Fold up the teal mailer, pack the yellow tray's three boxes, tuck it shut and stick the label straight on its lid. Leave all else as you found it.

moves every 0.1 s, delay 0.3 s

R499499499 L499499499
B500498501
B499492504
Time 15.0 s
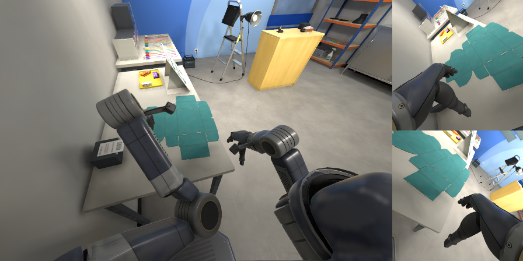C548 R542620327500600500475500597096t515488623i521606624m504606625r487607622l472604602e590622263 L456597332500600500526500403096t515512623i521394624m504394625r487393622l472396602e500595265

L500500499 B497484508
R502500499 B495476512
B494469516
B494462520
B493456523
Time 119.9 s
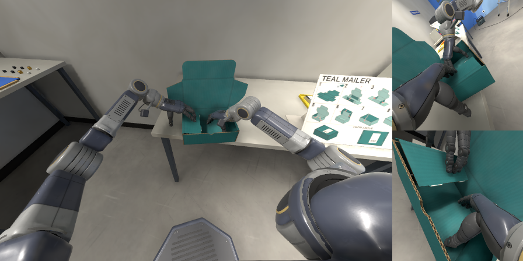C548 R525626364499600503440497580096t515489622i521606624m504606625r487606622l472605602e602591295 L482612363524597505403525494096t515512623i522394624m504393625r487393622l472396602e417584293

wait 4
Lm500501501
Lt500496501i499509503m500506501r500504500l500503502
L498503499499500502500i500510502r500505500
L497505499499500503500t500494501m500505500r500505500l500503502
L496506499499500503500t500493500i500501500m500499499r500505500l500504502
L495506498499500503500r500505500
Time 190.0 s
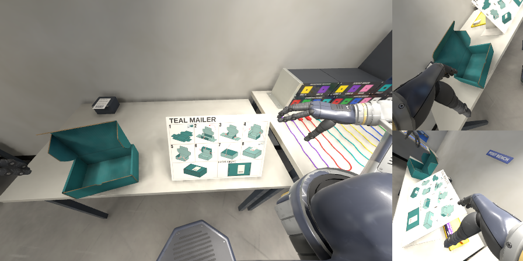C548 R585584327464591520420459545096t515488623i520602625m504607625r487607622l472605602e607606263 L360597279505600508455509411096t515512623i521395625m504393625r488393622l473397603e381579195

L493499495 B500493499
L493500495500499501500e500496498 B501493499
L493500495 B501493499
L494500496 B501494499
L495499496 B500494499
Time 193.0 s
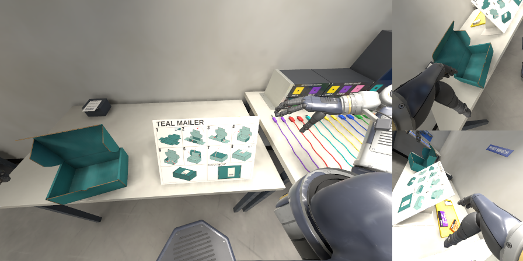C548 R590589342465593516416462539096t515488623i520602625m504607625r487607622l472605602e610599270 L350597274504600508455508411096t515512623i521395625m504393625r488393622l473397603e380577196

R488523541498490493500e489481541
R481524539498489492500e484483542
R475526535499488491500e481485540
R473526528499489491500
R472526522500490491500
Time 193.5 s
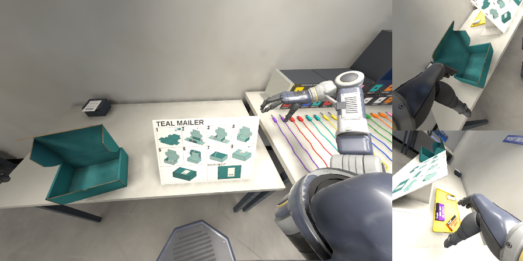C548 R588601364473596506407472524096t515488623i520602625m504607625r487607622l472605602e609586288 L350597274504600508455508411096t515512623i521395625m504393625r488393622l473397603e380577196

R469527516500490492500
R465527513500490492500
R461528509500490492500
R462527505501491493500
R476516502501495496500
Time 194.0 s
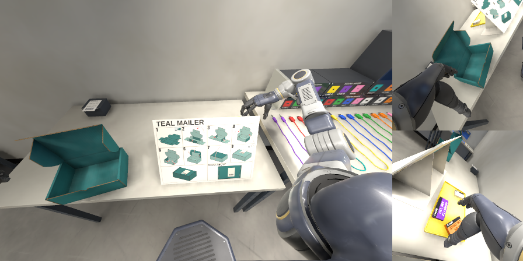C548 R573616378488599500401488504096t515488623i520602625m504607625r487607622l472605602e598582305 L350597274504600508455508411096t515512623i521395625m504393625r488393622l473397603e380577195

R492504500
hold
hold
hold
hold
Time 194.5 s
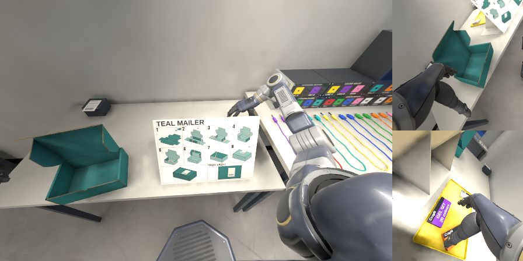C548 R560625380497600500400497494096t515488623i520602625m504607625r487607622l472605602e591585310 L350597274504600508455508411096t515512623i521395625m504393625r488393622l473397603e380577195

R501500499
R503500499
hold
hold
hold
Ri501504499
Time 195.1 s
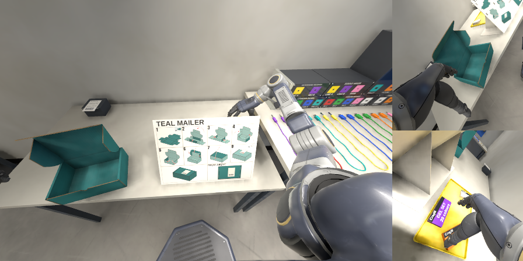C548 R561625380496600500400496494096t515488623i520602625m504607625r487607622l472605602e591585310 L350597274504600508455508411096t515512623i521395625m504393625r488393622l473397603e380577195

Rt500498499i501507497m500501499
Rt500490495i500514493m500507496r500504498l500501499
Rt500483490i500523486m500515491r500508495l499507495
Rt499481487i500519486m500515489r500517488l498514489
Rt499485488i500511490m500515488r500518486l498516486
Rt500492492i500505494m500511491
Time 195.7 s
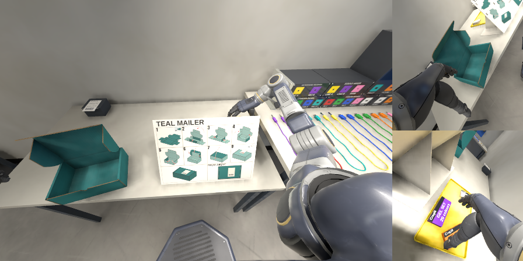C548 R561625380496600500400496494096t515482620i521613621m504611623r487609621l472605601e591585310 L350597274504600508455508411096t515512623i521395625m504393625r488393622l473397603e380577195

Rr500508493l500505494
Rl499504495
Re502495501
Re505490501
Re506488501
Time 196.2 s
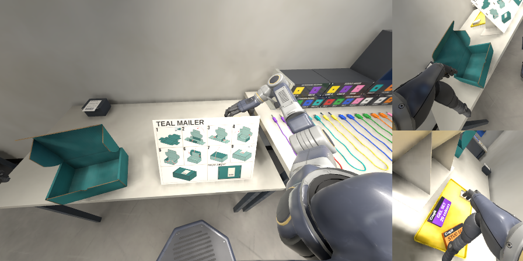C548 R561625380496600500400496494096t515464607i521630607m504630608r487630605l470622587e591585310 L350597274504600508455508411096t515512623i521395625m504393625r488393622l473397603e380577195

Re507485500
Re507483501
R500499499e506482501
Re504484502
Re503484502
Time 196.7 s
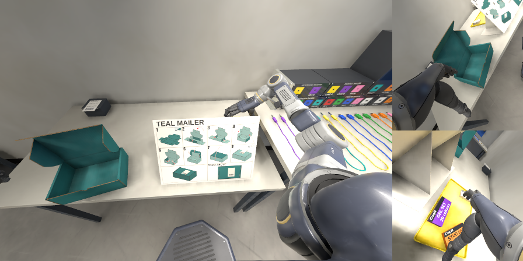C548 R561625380497600500400497494096t515464606i521630607m504630608r487631604l469625584e594580310 L350597274504600508455508411096t515512623i521395625m504393625r488393622l473397603e380577195

Re502486502
hold
hold
hold
R488512495500499499500t500505505i500495505m500495505r500495505l502495506
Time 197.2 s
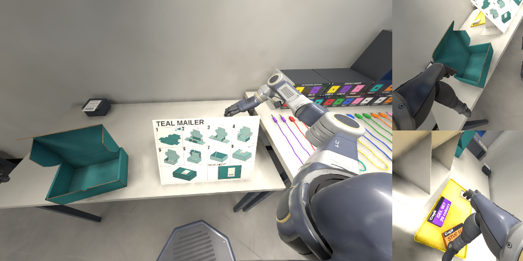C548 R561625380497600500400497494096t515464606i521630607m504630608r487631604l469625584e597571310 L350597274504600508455508411096t515512623i521395625m504393625r488393622l473397603e380577195

R477525491500498497500
R477530489i500495504m500495504r500495504l502495505e499513498
R482531488500499499500t500503502i500494504m500494504r500495504l501497503e500513496
R488533486t500502502i500496503m500496503r500496503
R493533486t500503502
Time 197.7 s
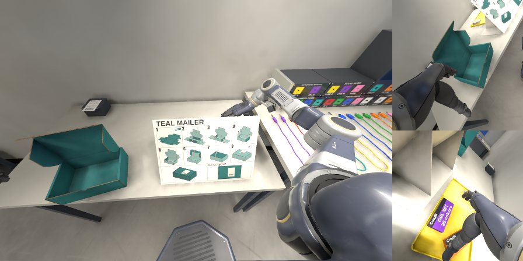C548 R553634377499600500400499492096t515468611i521625611m504626613r487626609l471620590e596574309 L350597274504600508455508411096t515512623i521395625m504393625r488393622l473397603e380577195

R498526491501500500500i500501500
R500518497t500503501i500498501m500498501
R501509499t500501500i500499500m500499500
Rt500501501i500497501m500499500
Rt500506504i500495503m500498501
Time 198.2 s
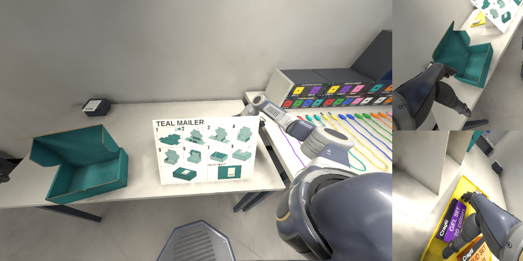C548 R550648372500600500400500492096t515472613i521622614m504622616r487622612l472618591e597582307 L350597274504600508455508411096t515512623i521395625m504393625r488393622l473397603e380577195

Rt500513507i500492504m500496502
Rt500498499i500500501m500498502r500497502l500498502
Rt500498499i500499501m500497503r500495504l500497503
Rt500493496i500504498m500497503l500496503
Rm500496503r500495503l500496504
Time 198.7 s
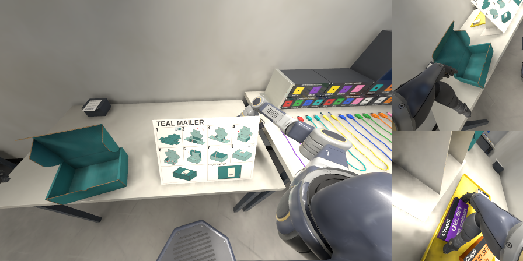C548 R550650372500600500400500492096t515480618i521615617m504618618r487622612l472618591e597583306 L350597274504600508455508411096t515512623i521395625m504393625r488393622l473397603e380577195

Rm500495503r500495503l500496503
Rm500495503r500495503l500496504
Ri500501500m500495503r500496503l500495503
Rm500494503r500496503l500495504
Rm500493503r500495503l500495504
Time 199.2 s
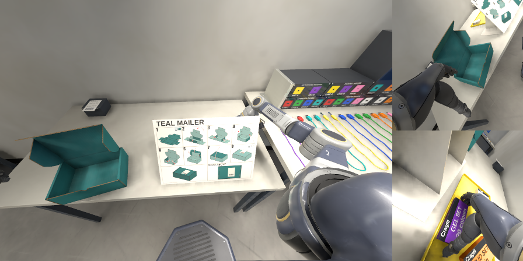C548 R550650372500600500400500492096t515473614i521619615m504614621r487614617l472612597e597583306 L350597274504600508455508411096t515512623i521395625m504393625r488393622l473397603e380577195

Rm500493502r500494502l500495503
Rm500493502r500494501l500495503
Rm500493501r500495501
Rr500494500l500500501
Rr500499500
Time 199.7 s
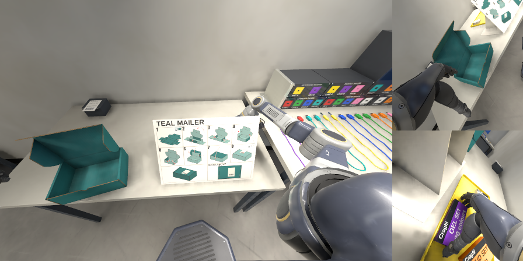C548 R549649373499600501400499492096t515473614i521620615m504610624r487607621l472604602e597583307 L350597274504600508455509411096t515512623i521395625m504393625r488393622l473397603e380577196

Rl500499501
Rl500496502
Rm500500501l500496502
Rt500504502i500496502r500504500l500505497
Rt500509504i500494503m500498500
Rt500512505i500492503m500496500
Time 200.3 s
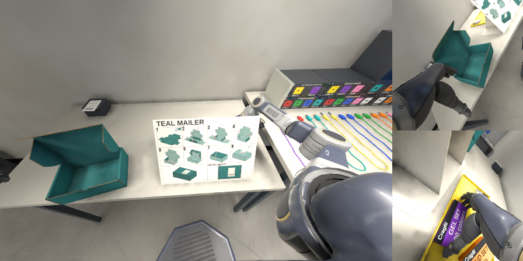C548 R549649373499600501400499492096t515472614i521620615m504608624r487605621l472601604e597583307 L350597274504600508455509411096t515512623i521395625m504393625r488393622l473397603e380577196

Rt500510504r500499500
R501496501t499508503i500495502m500492502r501495501l500499501
R501489503m500491503r501494502
R502478505i500497502m501490503e500486506
R503472506t497505501e500483507
